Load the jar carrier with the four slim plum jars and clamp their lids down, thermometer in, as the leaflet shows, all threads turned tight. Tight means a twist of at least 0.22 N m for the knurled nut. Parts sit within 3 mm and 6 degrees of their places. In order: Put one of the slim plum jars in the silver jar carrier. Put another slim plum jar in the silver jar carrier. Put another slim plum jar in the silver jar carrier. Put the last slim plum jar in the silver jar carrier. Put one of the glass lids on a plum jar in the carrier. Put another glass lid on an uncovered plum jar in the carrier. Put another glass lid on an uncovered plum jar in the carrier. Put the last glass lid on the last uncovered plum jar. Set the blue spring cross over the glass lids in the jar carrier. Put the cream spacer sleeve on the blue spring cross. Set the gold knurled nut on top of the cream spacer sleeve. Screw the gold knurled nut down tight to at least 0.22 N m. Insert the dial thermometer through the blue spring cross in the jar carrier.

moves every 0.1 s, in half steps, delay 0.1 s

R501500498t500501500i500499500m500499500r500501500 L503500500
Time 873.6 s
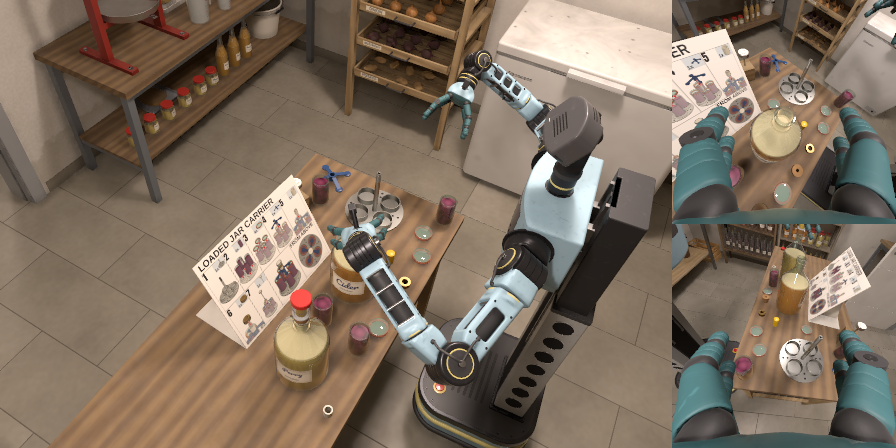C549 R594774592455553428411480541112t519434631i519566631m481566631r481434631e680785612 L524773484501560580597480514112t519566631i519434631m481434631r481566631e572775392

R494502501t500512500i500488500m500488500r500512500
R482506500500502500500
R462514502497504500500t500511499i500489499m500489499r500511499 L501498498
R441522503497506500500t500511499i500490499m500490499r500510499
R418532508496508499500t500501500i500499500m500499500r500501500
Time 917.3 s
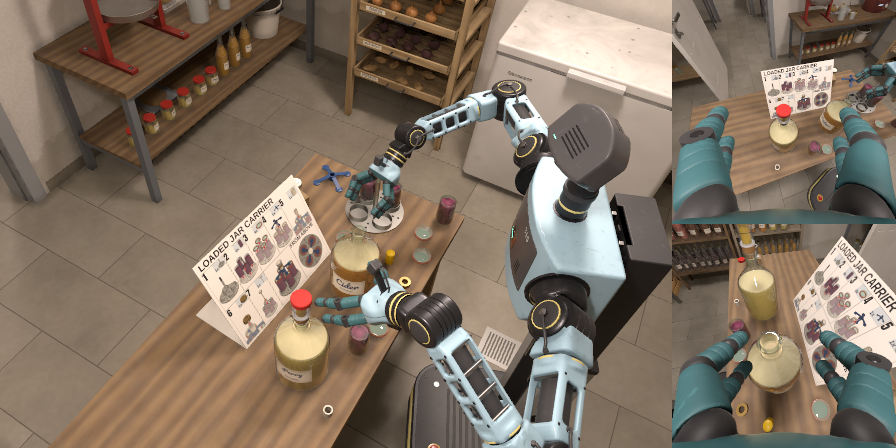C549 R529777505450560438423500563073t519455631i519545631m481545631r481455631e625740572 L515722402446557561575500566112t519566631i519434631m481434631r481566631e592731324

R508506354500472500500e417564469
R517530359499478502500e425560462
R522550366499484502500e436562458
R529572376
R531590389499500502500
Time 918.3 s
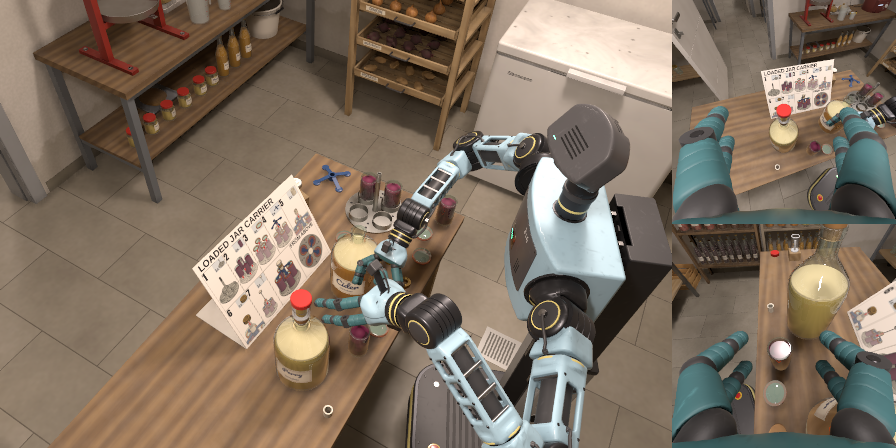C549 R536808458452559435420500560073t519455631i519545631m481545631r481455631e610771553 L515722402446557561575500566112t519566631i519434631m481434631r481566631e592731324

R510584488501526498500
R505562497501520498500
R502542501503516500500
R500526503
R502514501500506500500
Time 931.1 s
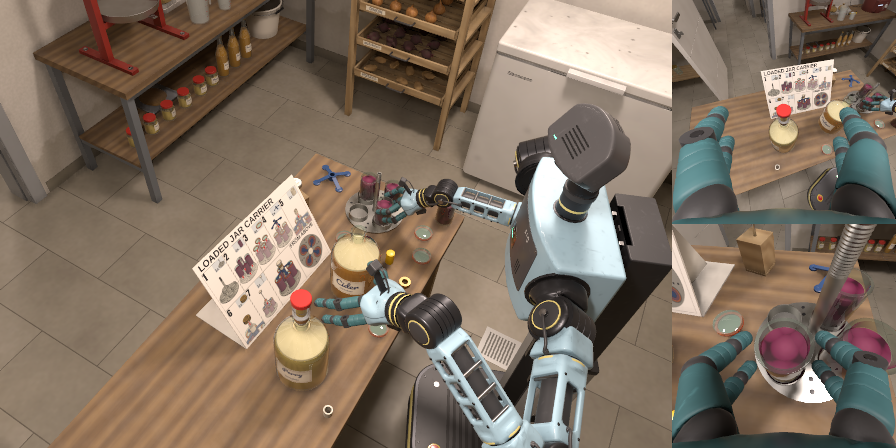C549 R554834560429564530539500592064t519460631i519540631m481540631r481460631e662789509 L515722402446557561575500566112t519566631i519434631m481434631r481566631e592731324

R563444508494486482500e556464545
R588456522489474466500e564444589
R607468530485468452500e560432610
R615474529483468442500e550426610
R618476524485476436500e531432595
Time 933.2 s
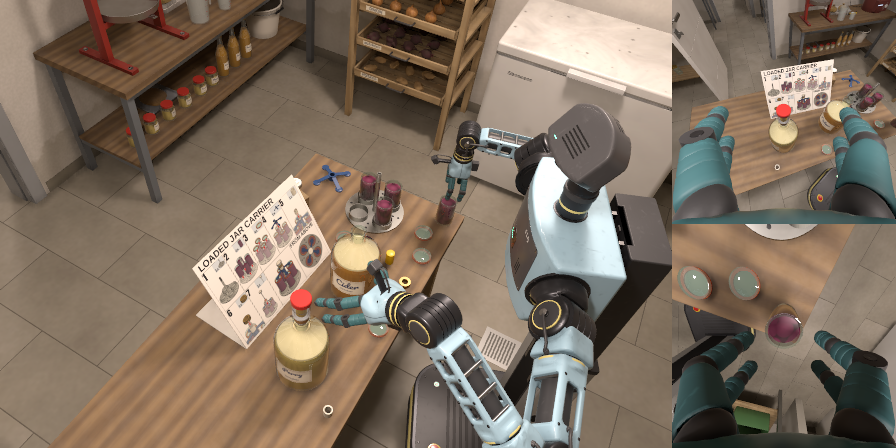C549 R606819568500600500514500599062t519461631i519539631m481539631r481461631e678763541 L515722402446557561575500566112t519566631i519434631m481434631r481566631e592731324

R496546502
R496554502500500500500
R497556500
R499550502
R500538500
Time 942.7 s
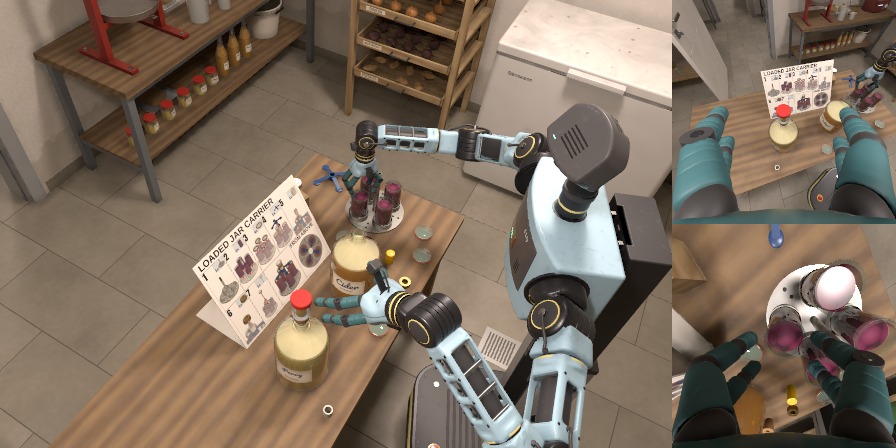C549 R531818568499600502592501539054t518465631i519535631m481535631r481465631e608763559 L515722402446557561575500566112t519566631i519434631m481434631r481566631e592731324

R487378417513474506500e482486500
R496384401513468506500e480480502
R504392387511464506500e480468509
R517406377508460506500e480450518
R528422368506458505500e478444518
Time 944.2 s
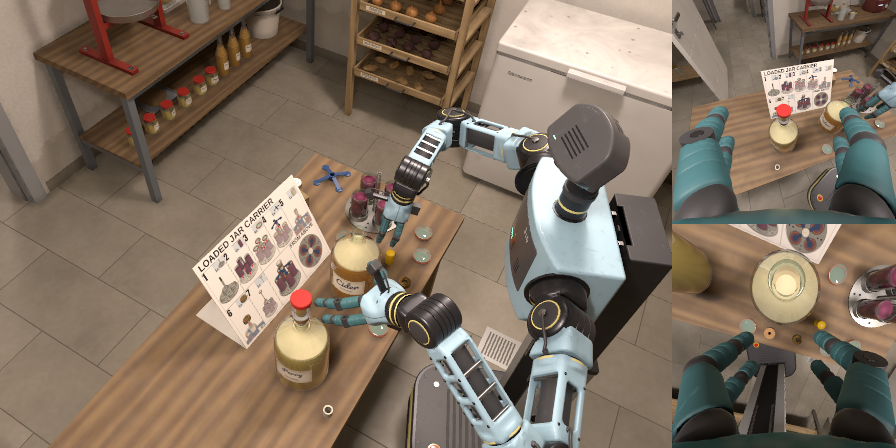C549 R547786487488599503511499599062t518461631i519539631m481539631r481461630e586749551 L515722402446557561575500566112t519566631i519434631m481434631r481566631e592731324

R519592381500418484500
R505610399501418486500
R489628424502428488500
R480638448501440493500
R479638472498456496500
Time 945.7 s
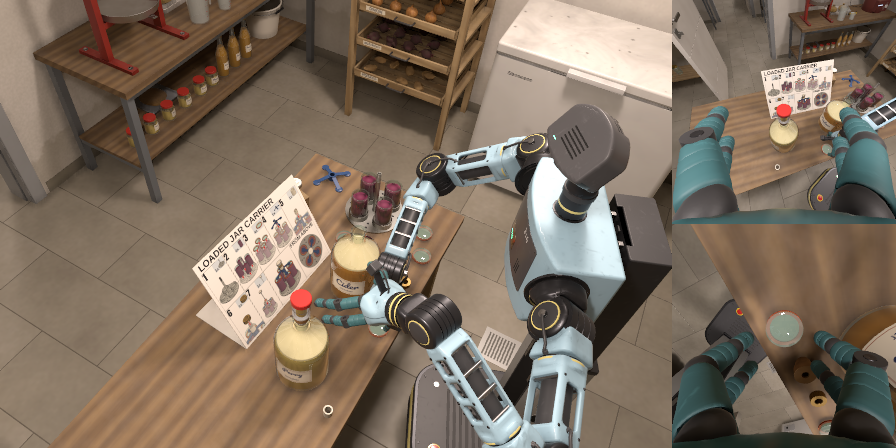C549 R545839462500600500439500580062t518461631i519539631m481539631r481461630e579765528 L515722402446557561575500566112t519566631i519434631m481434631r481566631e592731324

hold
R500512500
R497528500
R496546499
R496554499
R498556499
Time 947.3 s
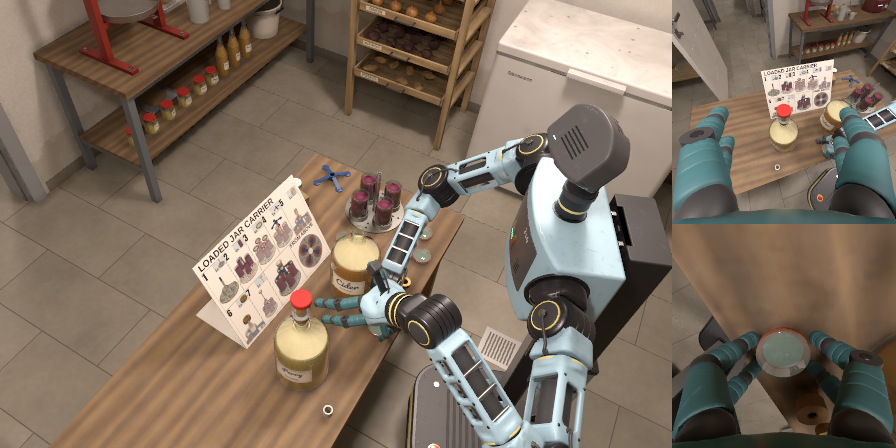C549 R543854461500600500439500580044t518470631i519531631m481531631r481469631e581770522 L515722402446557561575500566112t519566631i519434631m481434631r481566631e592731324

Rt500511497i500482495m500481495r500519495
Rt500521492i500467487m500465486r500534487
Rt500527490i500460482m500458481r500541482
hold
Rt500524491
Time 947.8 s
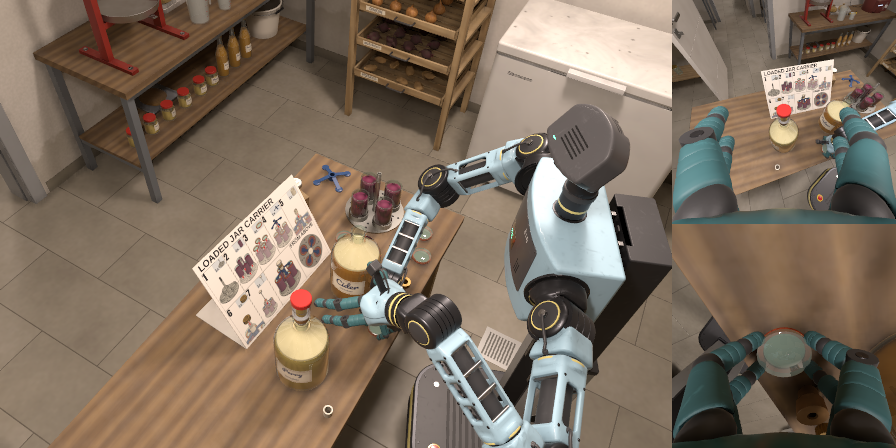C549 R543854461500600500439500580039t519473630i519528630m481529630r481471630e581770522 L515722402446557561575500566112t519566631i519434631m481434631r481566631e592731324

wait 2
R502484501
R502468501
R506444502
R515426507
R536414519500506500500
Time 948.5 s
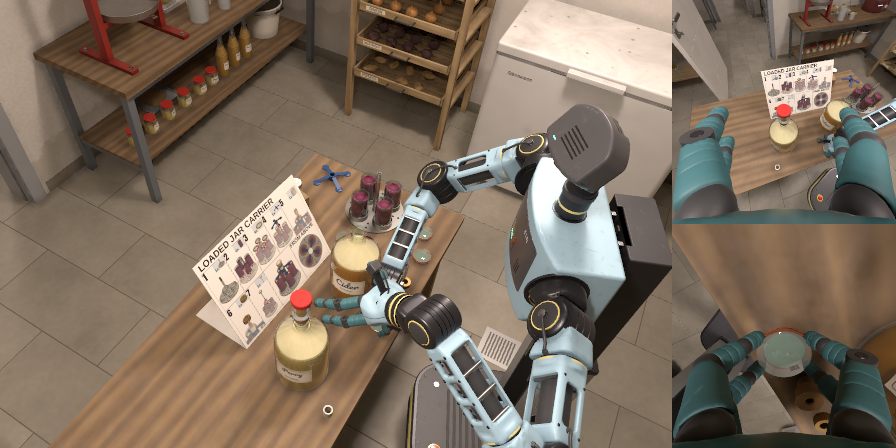C549 R544846461500600500439500580039t519473630i519528630m481529630r481471630e580767525 L515722402446557561575500566112t519566631i519434631m481434631r481566631e592731324

R559408535500514500500e517480568
R583414560501526498500
R594424581501540498500
R590440605501556498500
R579452621500568497500
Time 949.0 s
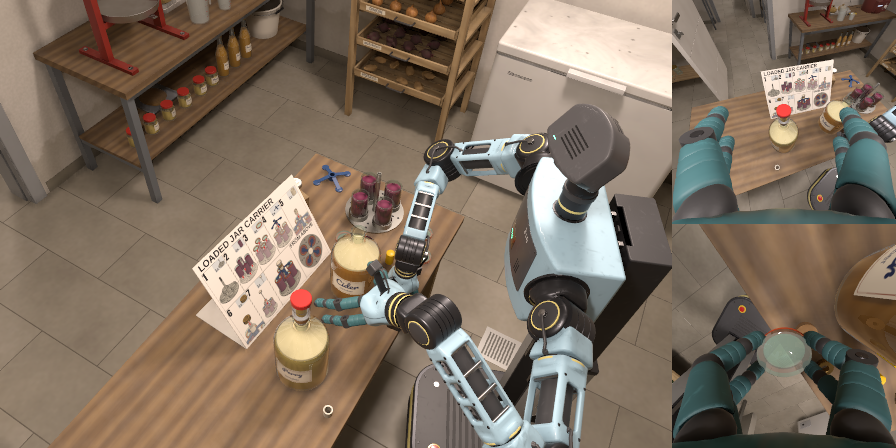C549 R560828474499600499458500591039t519473630i519528630m481529630r481471630e589763545 L515722402446557562575500566112t519566631i519434631m481434631r481566631e592731323

R557462636501582496500
R533468646501592496500
R508472651503598497500
R489478653501602498500
R470482651501604498500
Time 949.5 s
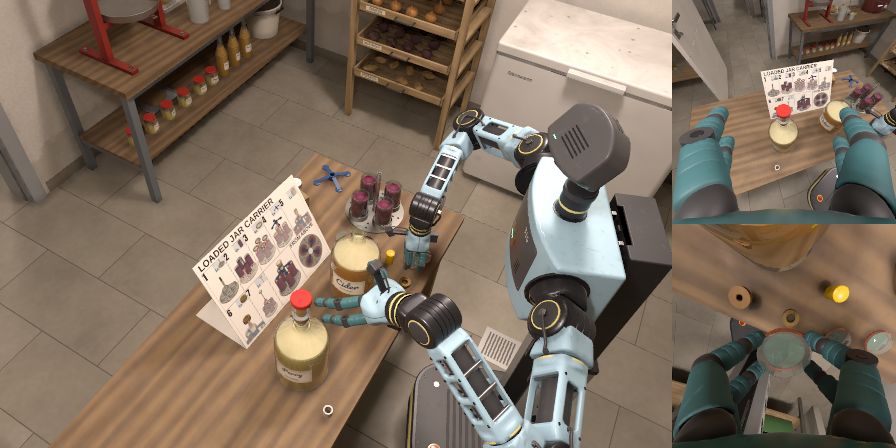C549 R567821505500600499524501597039t519473630i519528630m481529630r481471630e611751566 L515722402446557562575500566112t519566631i519434631m481434631r481566631e592731324

R454484648501606498500t499523492i501461482m501459481r501540481
R442486644503604500500
R433490639503604500500
R427494637502602501500
R423496633502602501500
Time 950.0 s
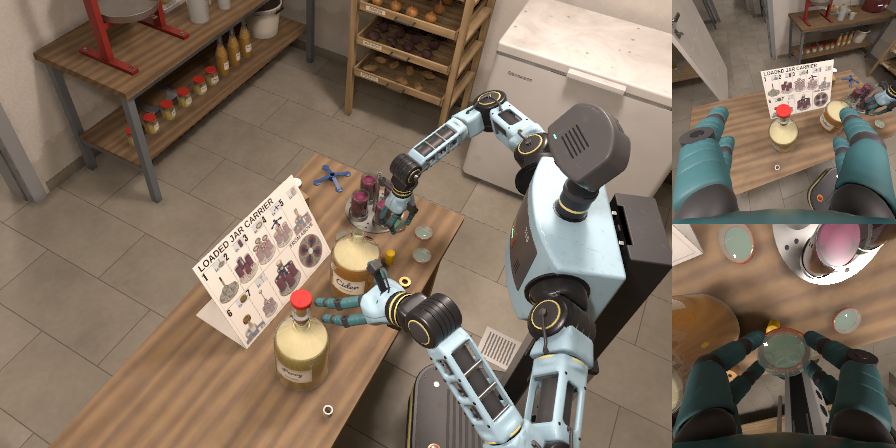C549 R554819536500600499586500551039t519473630i519528630m481529630r481471630e619743571 L515722402446557561575500566112t519566631i519434631m481434631r481566631e592731324

R419500628502600501500
R420502620502596501500
R428508607502586501500i501462482m501459481r501540481
R438510592502574501500i501462482m501459481r501540481
R452512572503558500500i501462482m501459481r501540481
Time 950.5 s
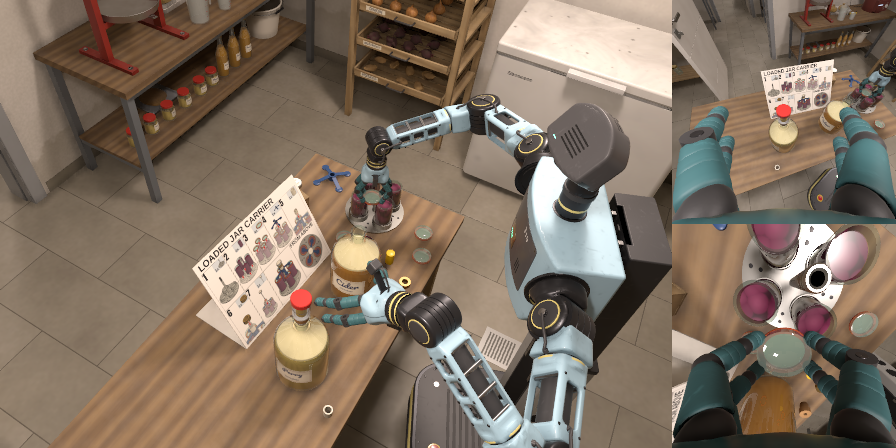C549 R538820562500600499599499484039t519473630i519528630m481529630r481471630e612746568 L515722402446557561575500566112t519566631i519434631m481434631r481566631e592731323

R464512553503544500500i501462482m501459480r501540481
R478508534504528501500i501462482m501459480r501540481
R488506518503516503500i502462482m501459480r502540481
R494504508503508503500i502462482m502459480r502540481
Ri502462482m502459481r502540481
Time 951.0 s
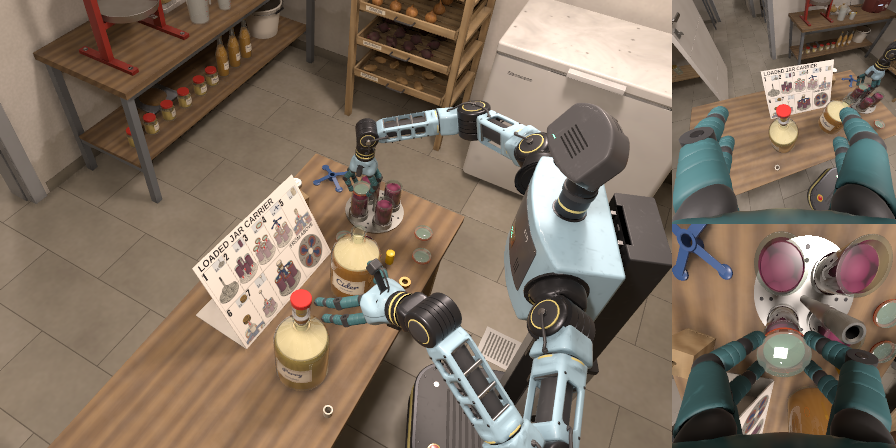C549 R532822570500600500593500462039t519473630i519528630m481529630r481471630e607748566 L515722402446557561575500566112t519566631i519434631m481434631r481566631e592731323

Ri502462482m502459481r502540481
R501500498i502462482m502459481r502540481
Ri502462482m502459481r502540481
Ri502462482m502459481r502540481
Rt499522493i502462482m502459481r502540481
Ri502462482m502459481r502540481
Ri502462482m502459481r502540481
R503500500i502462482m502459481r502540481
R503506500i502462482m502459481r502540481
R504512498i502462482m502459481r502540481
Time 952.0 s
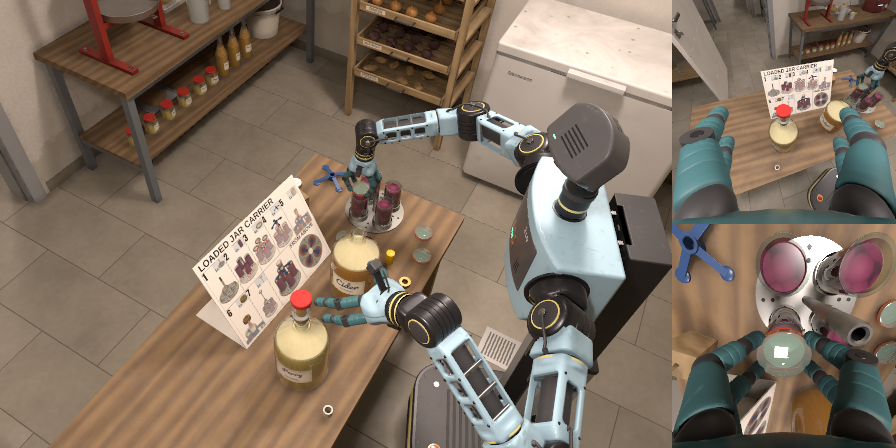C549 R532822570500600500592500462039t519473630i519528630m481529630r481471630e607749565 L515722402446557561575500566112t519566631i519434631m481434631r481566631e592731323

R504516498i502462482m502459481r502540481
R503516497i502462482m502459481r502540481
R501514498i502462482m502459481r502540481
R501510498i502462482m502459480r502540481
R503510500i502462482m502459480r502540481
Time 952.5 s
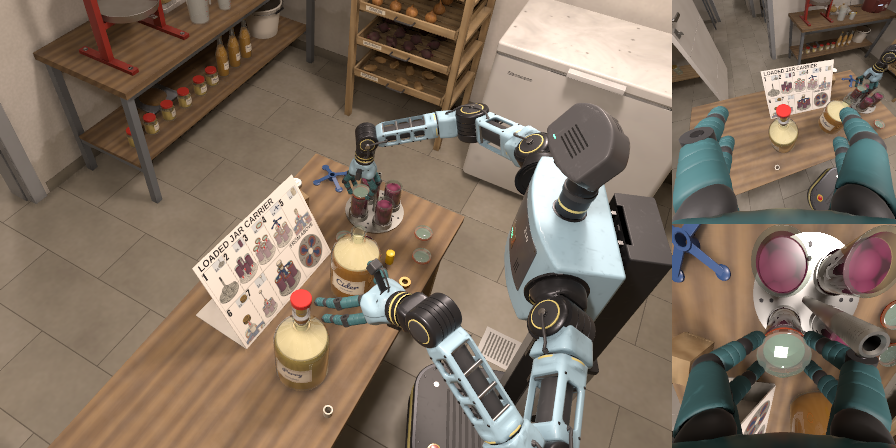C549 R532826570500600500592500462039t519473630i519528630m481529630r481471630e606750565 L515722402446557561575500566112t519566631i519434631m481434631r481566631e592731323

R503508500i503462482m502459480r502540481
R503508500i503462482m503459480r503540481
R503506500i503462482m503459480r503540481
R503504500t498522493i503462482m503459480r503540481
Ri503462482m503459480r503540481
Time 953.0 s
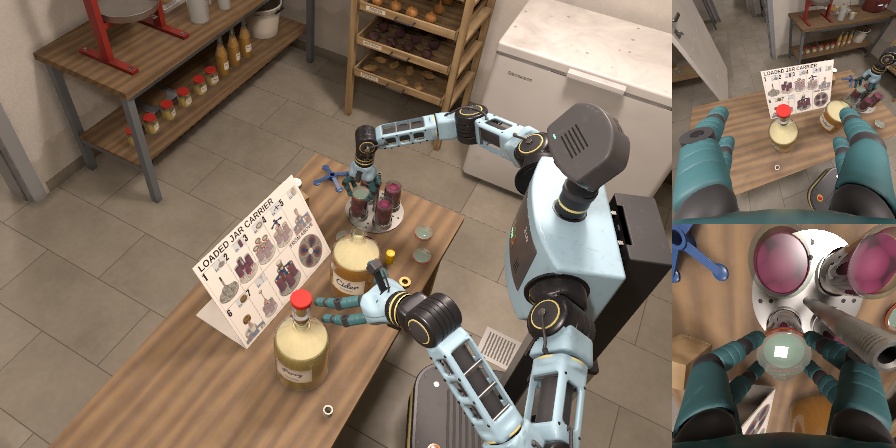C549 R532828570500600500592500462039t519473630i519528630m481529630r481471630e606751564 L515722402446557561575500566112t519566631i519434631m481434631r481566631e592731323

Ri503462482m503459480r503540481
Rt499523493i503462482m503459480r503540481
Ri503462482m503459480r503540481
Rt499518495i502470489m502468488r502531488
Rt500506499i501489498m501488498r501511498
Rt500499500i500501500m500501500r500499500
Rt500497500i500503500m500503500r500497500
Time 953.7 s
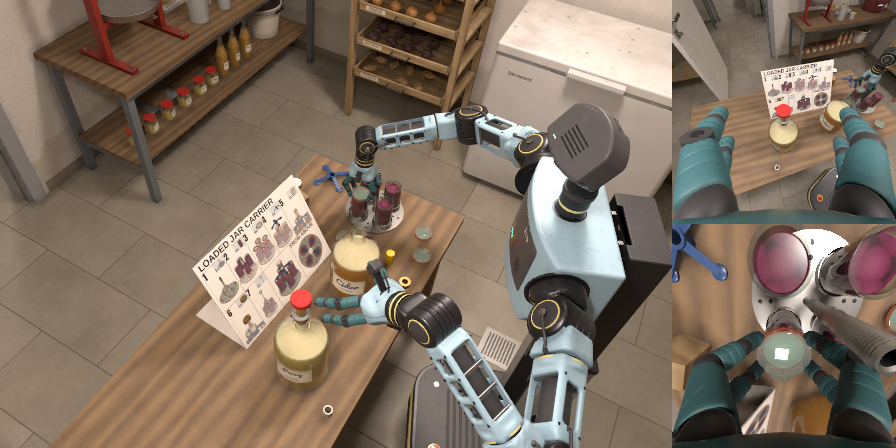C549 R532828570500600500592500462041t519471630i519529631m481530631r481470631e606751564 L515722402446557561575500566112t519566631i519434631m481434631r481566631e592731323

Rt500496500i500504500m500504500r500496500
hold
Rm500502500
Rt500498500i500502500
R501496498
R501486498i500502500
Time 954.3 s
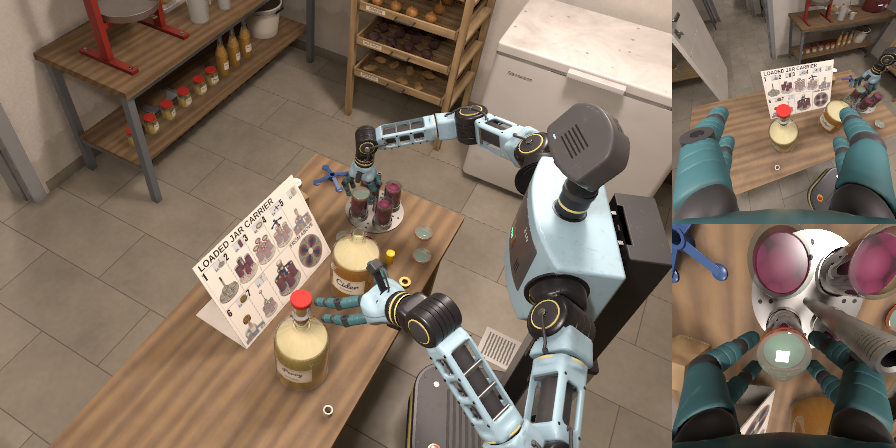C549 R532828570500600500592500462050t519467630i519533631m481534631r481466631e606751564 L515722402446557561575500566112t519566631i519434631m481434631r481566631e592731323

R500472500r500499500
R502466501t500499501
R503468500
R503478500
R501486498
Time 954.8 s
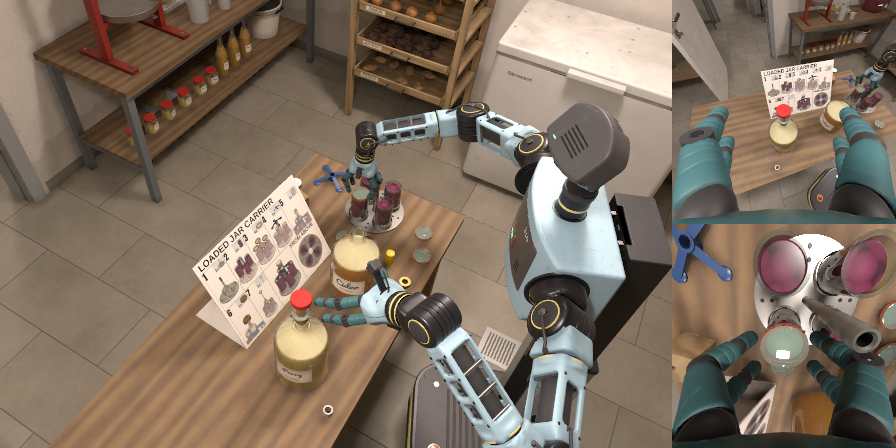C549 R532823570500600500593500462053t519465631i519535631m481534631r481465631e607749565 L515722402446557561575500566112t519566631i519434631m481434631r481566631e592731323

hold
hold
R503498500
hold
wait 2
Re499516494
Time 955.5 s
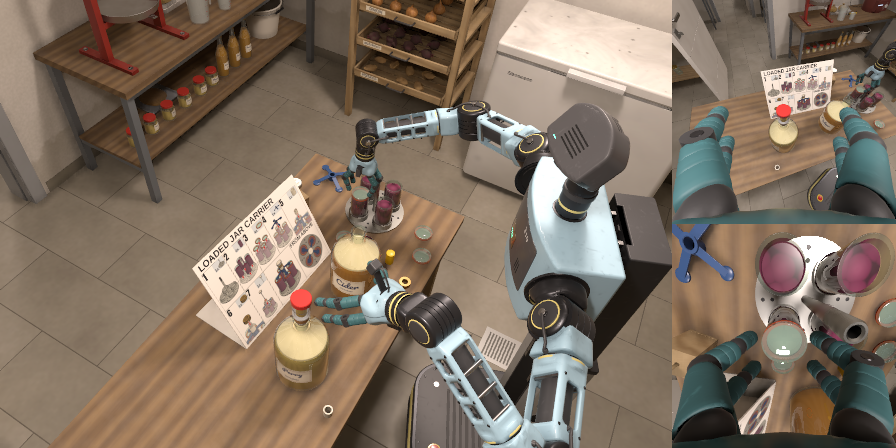C549 R532822570500600500592500462053t519465631i519535631m481534631r481465631e607748566 L515722402446557561575500566112t519566631i519434631m481434631r481566631e592731323

Re502532488
Re503544484
Re502546481
Re501548477
Re500548474
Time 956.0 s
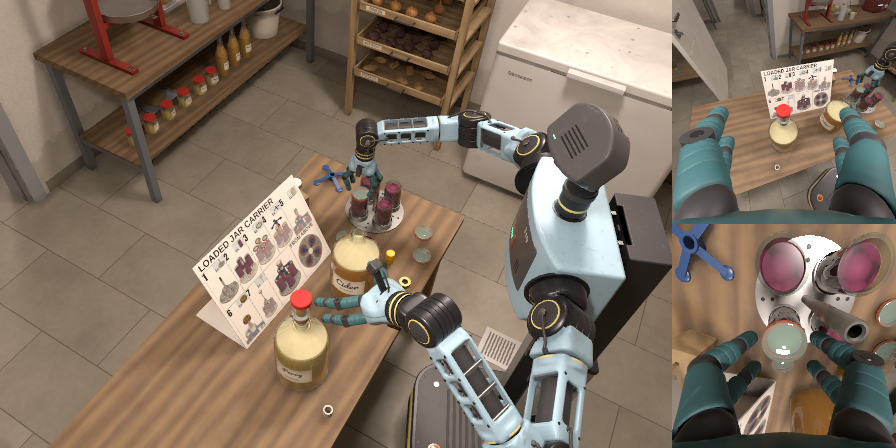C549 R532822570500600500592500462053t519465631i519535631m481534631r481465631e608756563 L515722402446557561575500566112t519566631i519434631m481434631r481566631e592731324

hold
hold
R501500498500500500500
hold
hold
R506494487501508498500t500494500i500506501m500506501r500494501e501508496
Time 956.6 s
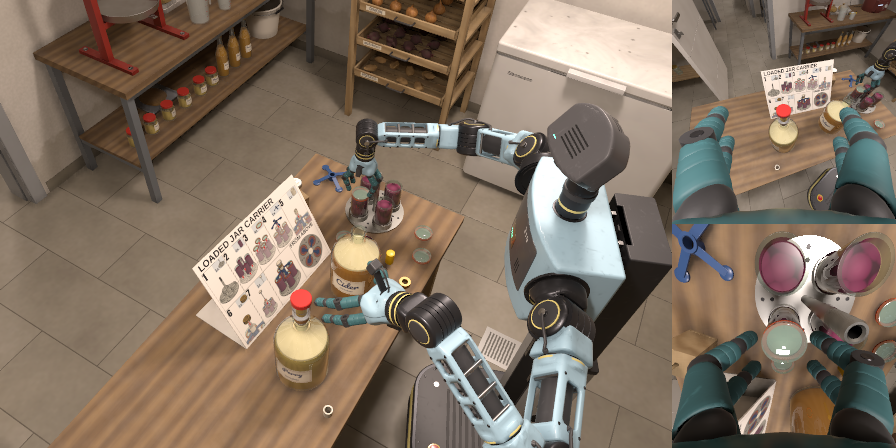C549 R532822570500600500592500462053t519465631i519535631m481534631r481465631e608760560 L515722402446557561575500566112t519566631i519434631m481434631r481566631e592731323

R508488471503516500500t500489500i500511501m500512501r500489501
R515482447504528498500i500510500m500511500r500490500
R520476428505542497500
R532468407509560492500
R546464393512578489500m500501500
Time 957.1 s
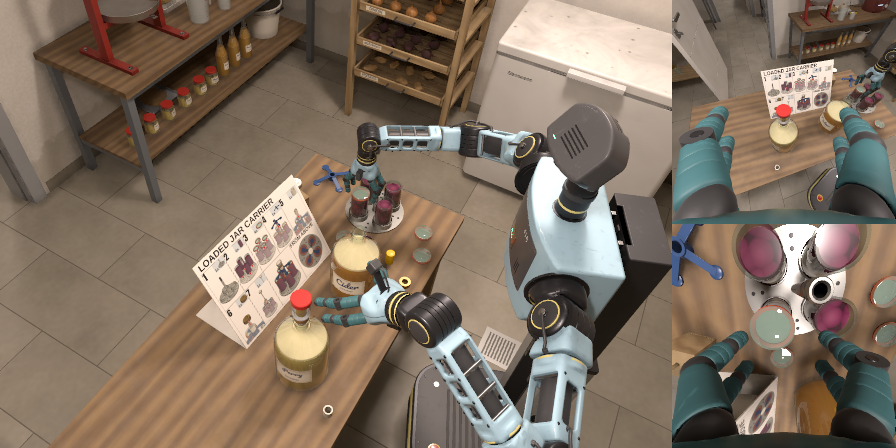C549 R534819560501600503584500445074t519454631i519545631m481545631r481455631e611763560 L515722402446557561575500566112t519566631i519434631m481434631r481566631e592731324

R561462390513594484500e499510492
R573464397512606479500e493488505
R584468416509612474500e494464521
R593474436506616471500e503446534
R600480460501616467500e524446537
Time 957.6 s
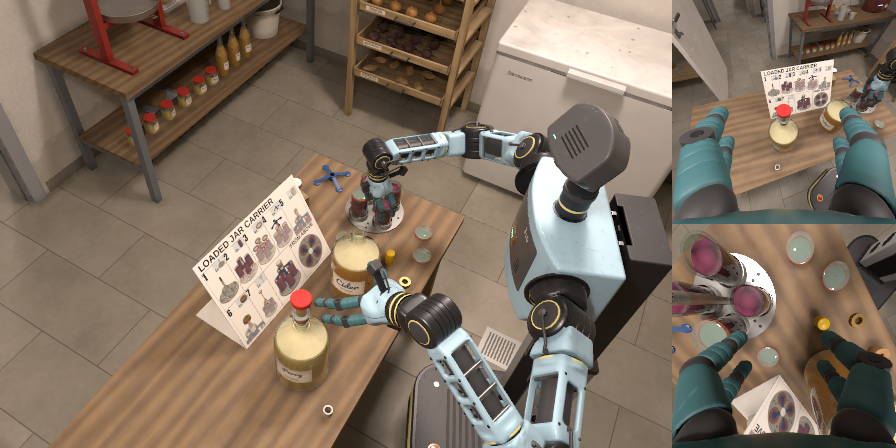C549 R549811539517598505525501403075t519454631i519546631m481546631r481454631e611759562 L515722402446557561575500566112t519566631i519434631m481434631r481566631e592731324

R605486479495616465500e547452538
R605492501488616464500
R608498516482616468500
R607504533478616470500
R605508542475614474500
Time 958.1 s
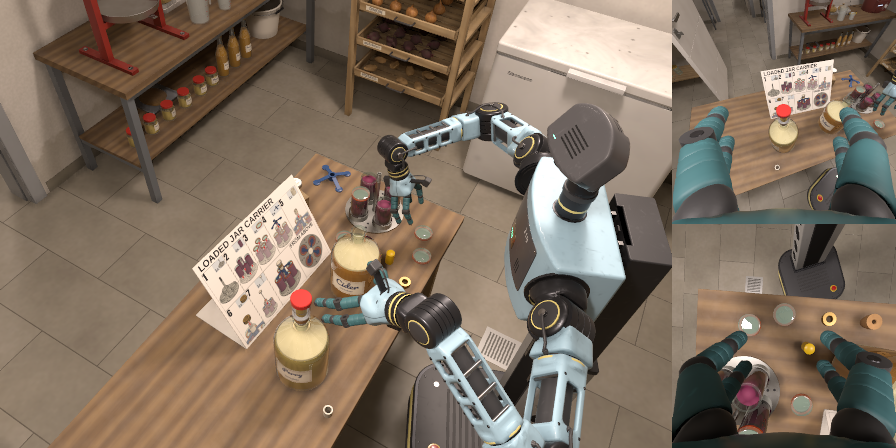C549 R571809535533591476443500418075t519454631i519546631m481546631r481454631e628745572 L515722402446557562575500566112t519566631i519434631m481434631r481566631e592731324

R598512551471612479500
R590516558470608483500
R578520566472606490500
R570526570474604494500
R560532569477600499500
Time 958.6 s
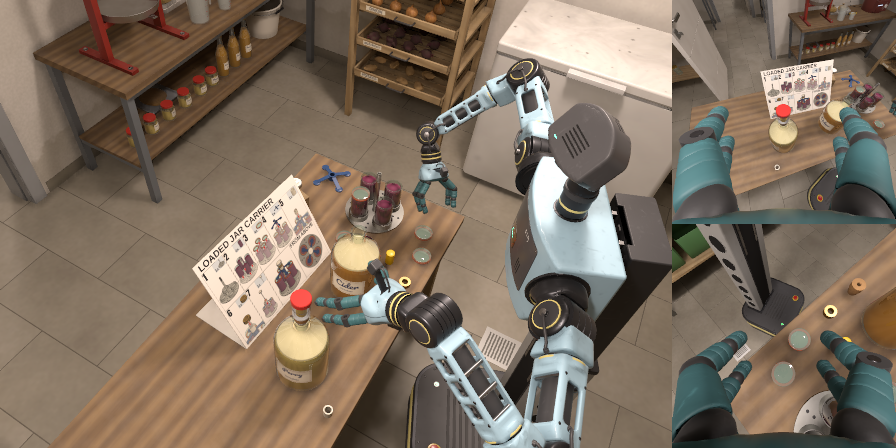C549 R591813545509578438401500485075t519454631i519546631m481546631r481454631e639714572 L515722402446557561575500566112t519566631i519434631m481434631r481566631e592731324

R550538562479596504500
R535544552481592508500
R522550539482588509500
R504560524485582509500
R487566510489574507500
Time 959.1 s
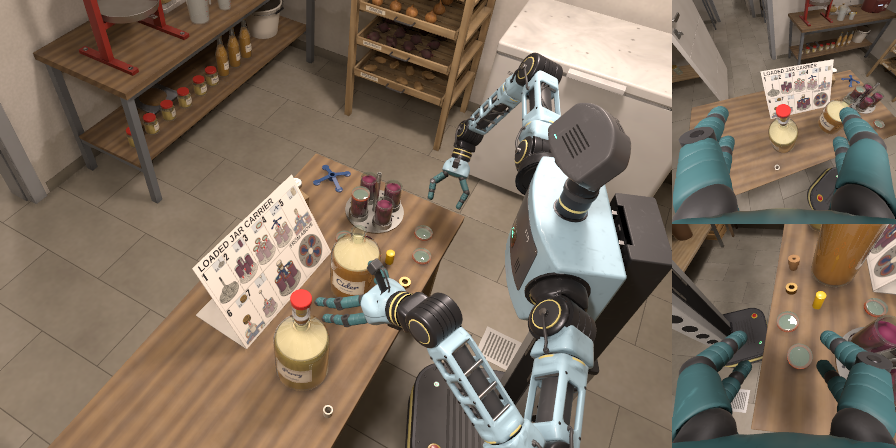C549 R598822556460566436415500553075t519454631i519546631m481546631r481454631e644716572 L515722402446557561575500566112t519566631i519434631m481434631r481566631e592731324

R474570494493558505500
R470566483497540503500
R474552481500522503500
R481536485
R490520490
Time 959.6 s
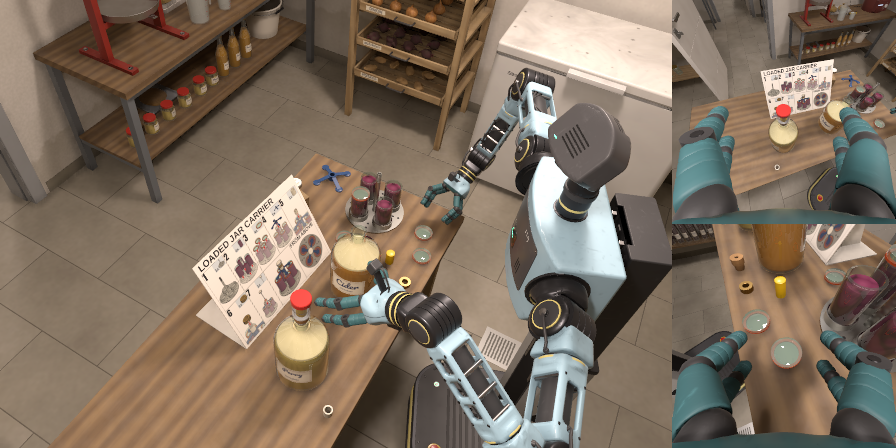C549 R592835555438562451438500579075t519454631i519546631m481546631r481454631e642728573 L515722402446557561575500566112t519566631i519434631m481434631r481566631e592731324

R495510493
R498504496
hold
hold
hold
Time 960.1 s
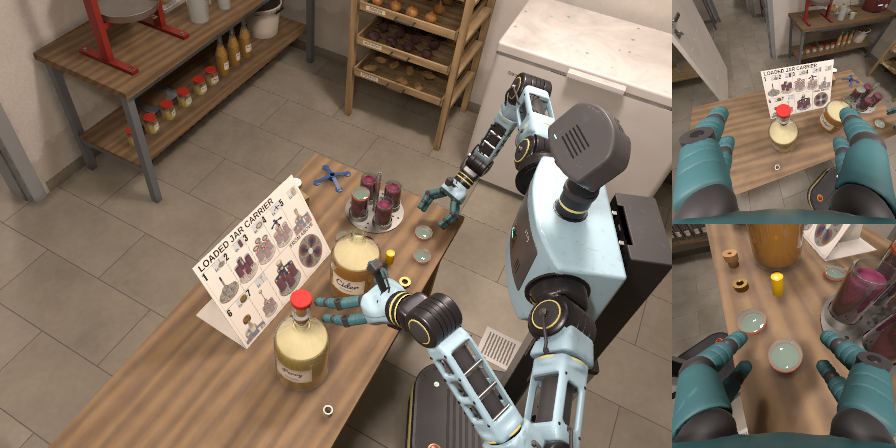C549 R591837555438562452439500579075t519454631i519546631m481546631r481454631e642729573 L515722402446557561575500566112t519566631i519434631m481434631r481566631e592731324

R495510493
R488524490
R480540484500502500500
R475548483
R477548481
R480544484
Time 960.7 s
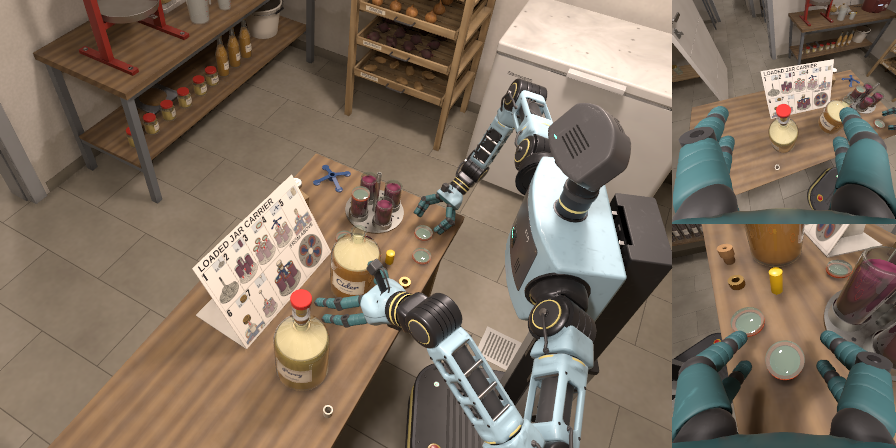C549 R587844552438561452439500579075t519454631i519546631m481546631r481454631e639737573 L515722402446557561575500566112t519566631i519434631m481434631r481566631e592731324

R486534489
R492524491
R497512495
hold
hold
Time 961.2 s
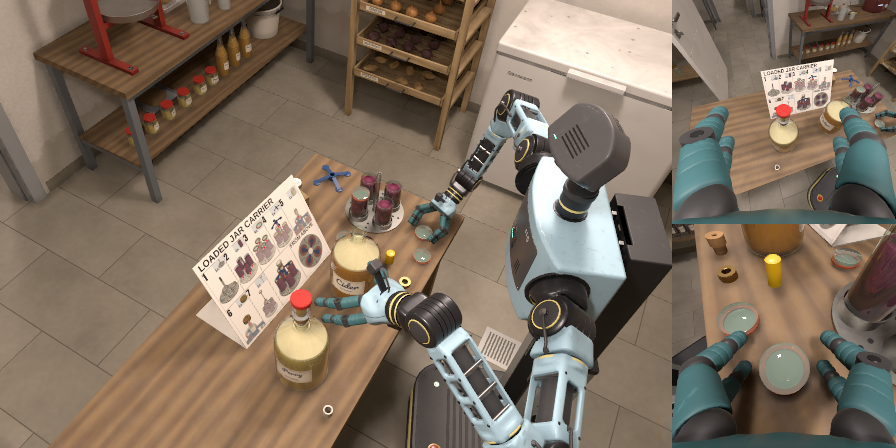C549 R584851550437562452439500579075t519454631i519546631m481546631r481454631e637743572 L515722402446557561575500566112t519566631i519434631m481434631r481566631e592731324

hold
Rt500511500i500489500m500489500r500511500
Rt500507500i500488500r500512500
Rt500503500i500496500m500497500r500504500
Rt500504500i500496500m500496500r500504500
Rt500513498i500483497m500483497r500517497
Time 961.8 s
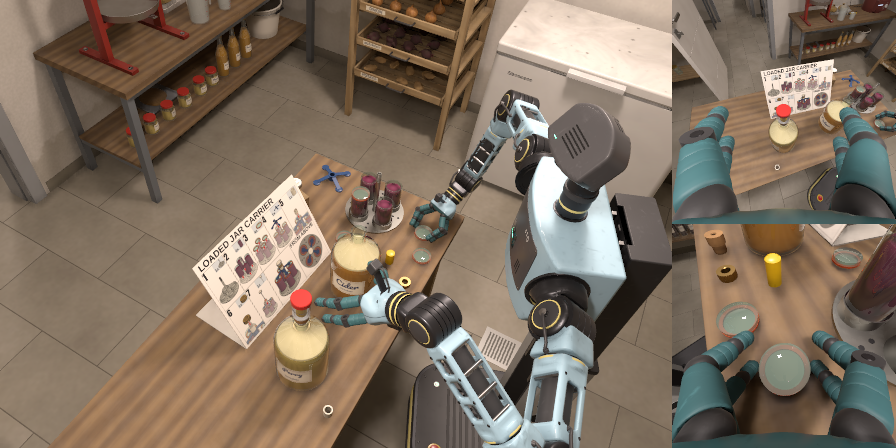C549 R584851550437562452439500580060t519461631i519537631m481538631r481463631e637743572 L515722402446557561575500566112t519566631i519434631m481434631r481566631e592731324

Rt500504500i500497500m500496500r500503500
Rt500506499i500488498m500486498r500514498
Rt500496500i500506501m500499500r500500501
Rt500497500i500506501
Rr500501500
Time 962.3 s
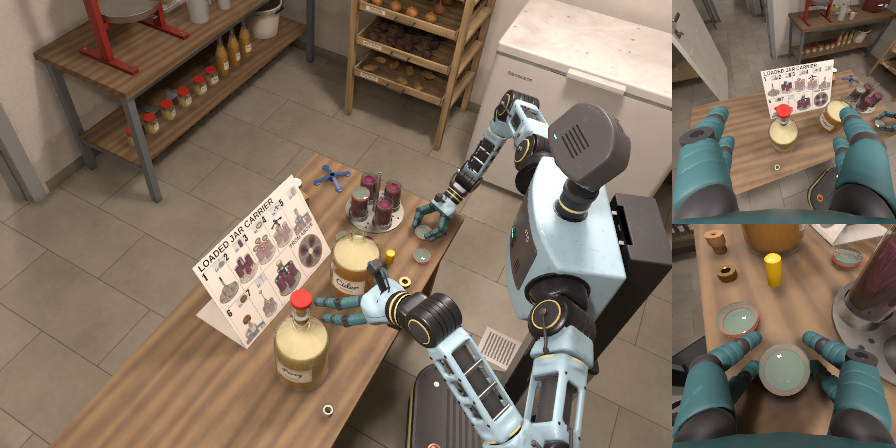C549 R584851550437562452439500580045t519468630i519529630m481536631r481464631e637742572 L515722402446557561575500566112t519566631i519434631m481434631r481566631e592731324

Rm500498500
hold
Rm500497500
Rr500503500
hold
Rm500497500
R500492500m500496500r500504500
R500480500
R500460500r500504499
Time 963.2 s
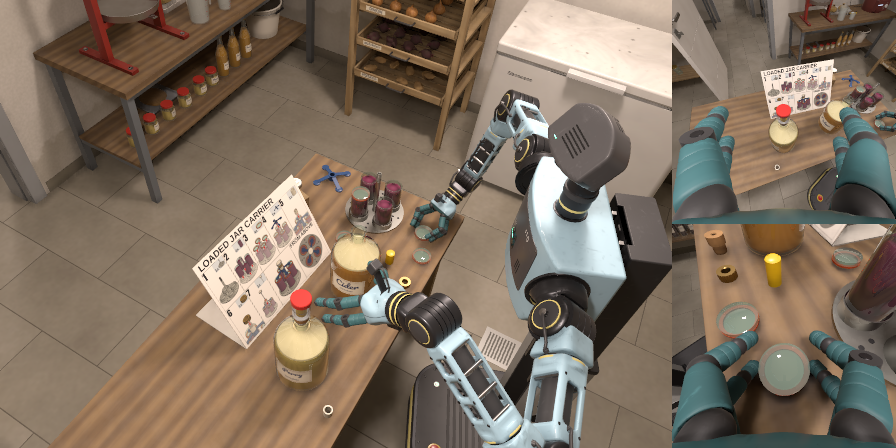C549 R584850550437562452439500580052t519466631i519534631m481536631r481464631e638741572 L515722402446557561575500566112t519566631i519434631m481434631r481566631e592731324

R498442499500504500500m500496499
R494422508500506500500
R484408520499508502500m500495499r500505499
R474396538499506502500r500505500
R463388555
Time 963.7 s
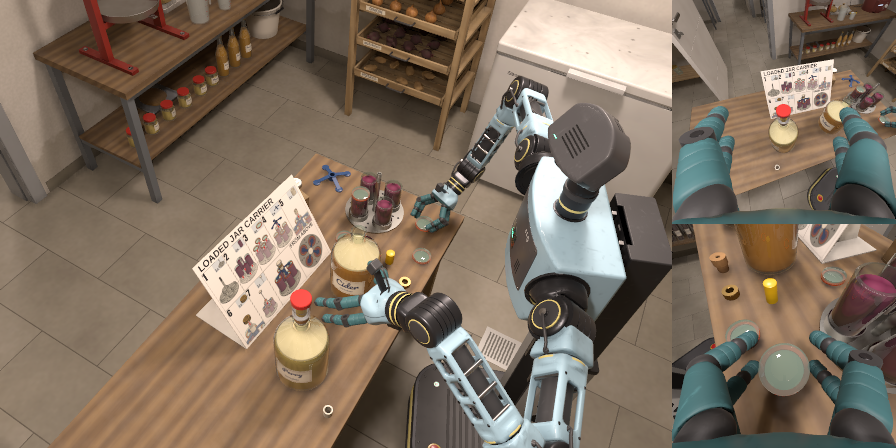C549 R582835552436562455443500582052t519466631i519534631m481536631r481464631e642727573 L515722402446557561575500566112t519566631i519434631m481434631r481566631e592731324

R455388571499498502500
R447394581499494502500e515446491
R439410587499492502500m500495500r500506500
R430432590500492500500
R430468580r500506499
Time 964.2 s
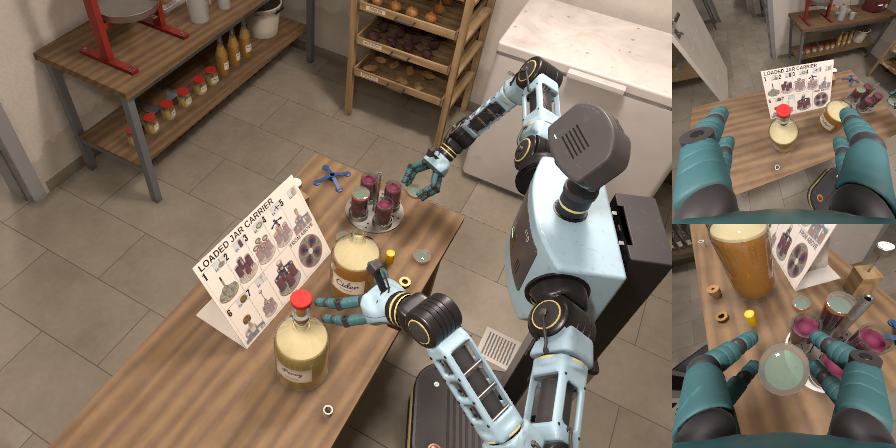C549 R571813568437562453440500580052t519466631i519534631m481536631r481464631e644717572 L515722402446557561575500566112t519566631i519434631m481434631r481566631e592731324

R435506563m500494500
R452532543r500506499
R470542524
R484538510
R493526502m500493499
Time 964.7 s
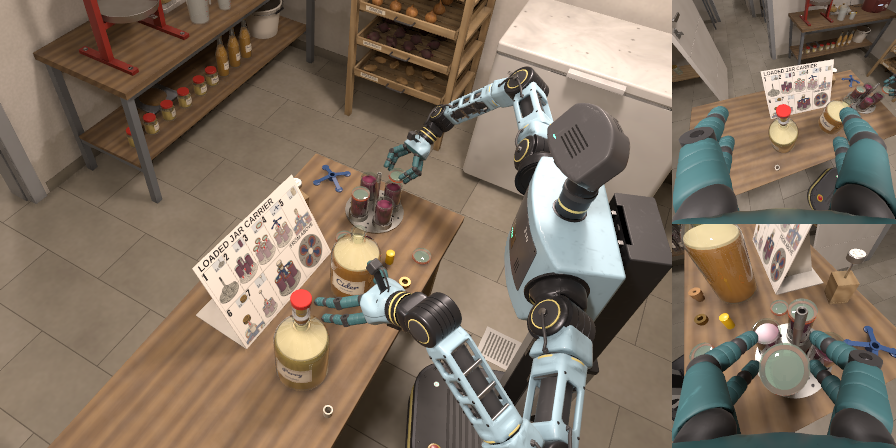C549 R560816580438562451439501579052t519466631i519534631m481536631r481465631e638730574 L515722402446557561575500566112t519566631i519434631m481434631r481566631e592731324

R498514499
R501508498
Rm500493499
Rr500507499
Rm500493499
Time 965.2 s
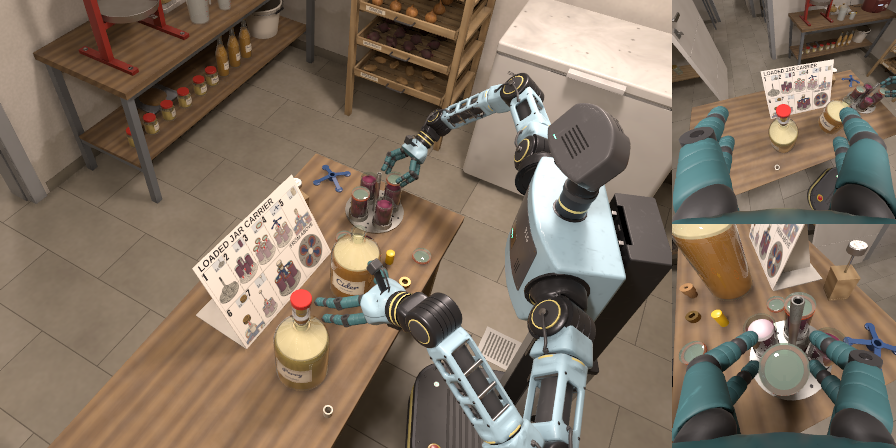C549 R559819580438562452439500579052t519466631i519534631m481535631r481465631e637732574 L515722402446557561575500566112t519566631i519434631m481434631r481566631e592731324

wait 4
R501496496m500492499
Rr500508500
hold
hold
R500506497r500508499
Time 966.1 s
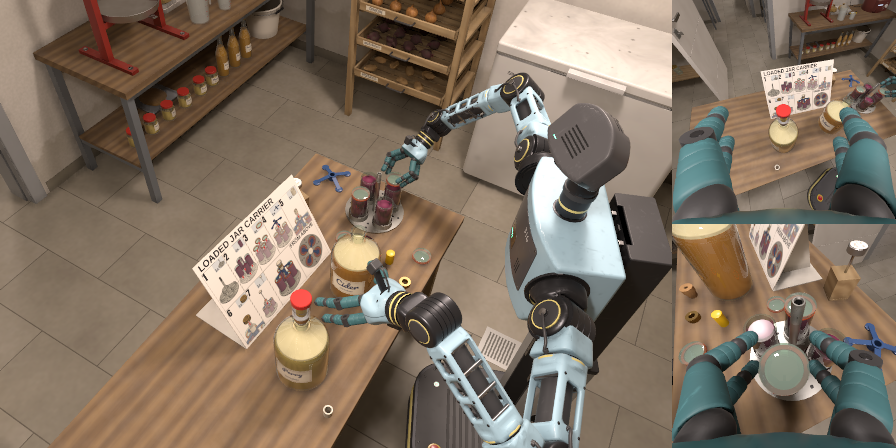C549 R559819580438562452439500579052t519466631i519534631m481535631r481465631e638731574 L515722402446557561575500566112t519566631i519434631m481434631r481566631e592731324

R498514496
R498520496
R500518497
R501516498r500509499
R503512497
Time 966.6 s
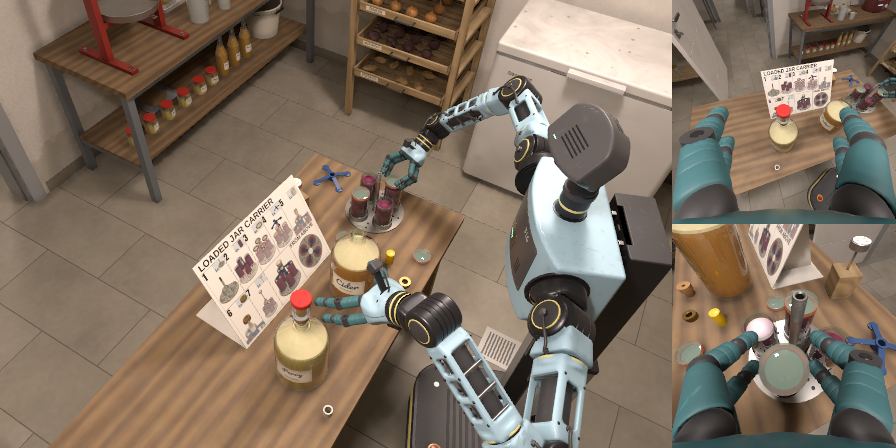C549 R558822580438562452439500579052t519466631i519534631m481535631r481465631e636734573 L515722402446557561575500566112t519566631i519434631m481434631r481566631e592731324

R503510497
R503508500
R503508500m500491499r500509498
R501508498
hold
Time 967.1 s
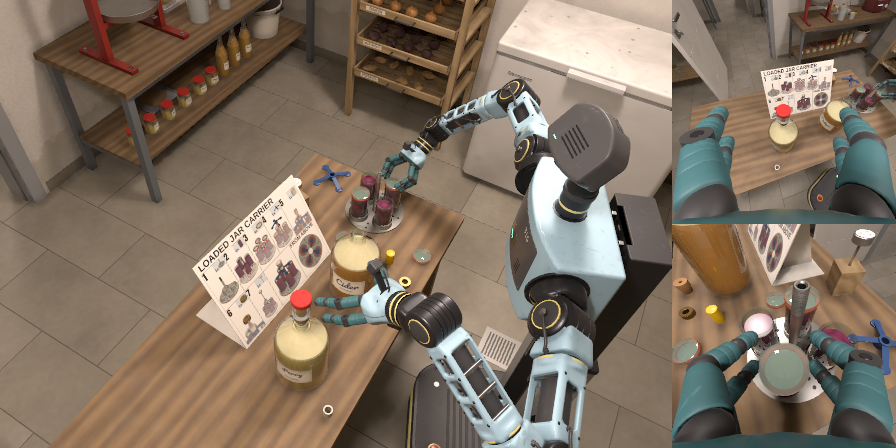C549 R559824580438562452439500579052t519466631i519534631m481535631r481465631e636736573 L515722402446557561575500566112t519566631i519434631m481434631r481566631e592731324

hold
hold
Rt500494501i500506500m500497500r500503500
Rt500490500i500510500m500503500r500498500
Rm500504500r500496500
R501500498499500502500m500505500r500495501
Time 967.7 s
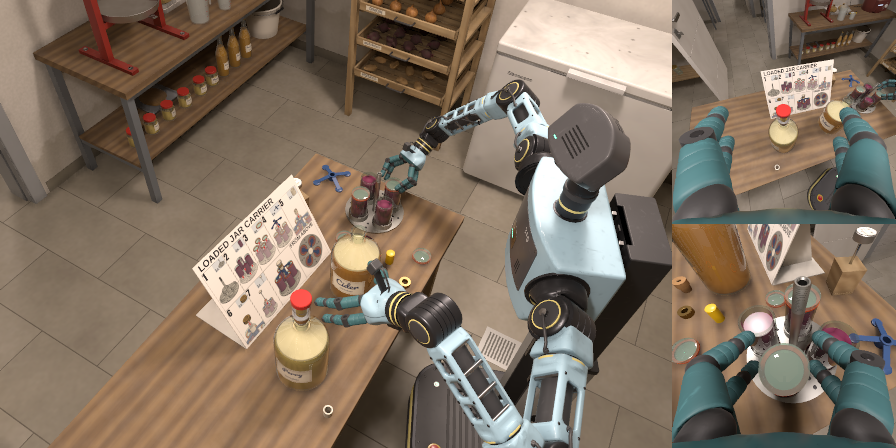C549 R558825580438562452439500579066t519458631i519541631m481537631r481463631e636737573 L515722402446557561575500566112t519566631i519434631m481434631r481566631e592731324

Rm500506500r500494500
Rm500506500r500494500
hold
hold
R503496500
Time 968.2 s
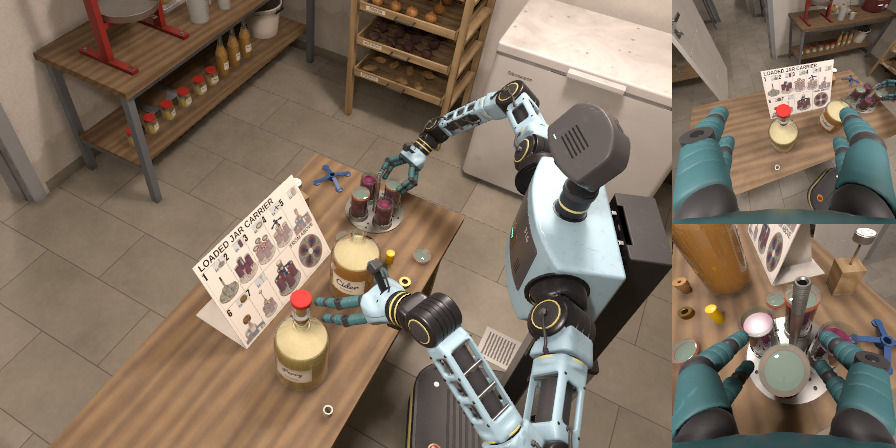C549 R558825579437561452439500579072t519456631i519544631m481544631r481456631e636737573 L515722402446557561575500566112t519566631i519434631m481434631r481566631e592731324

R511488506
R520480514
R534476525497502503500
R544478531492506509500
R552498532485516521500
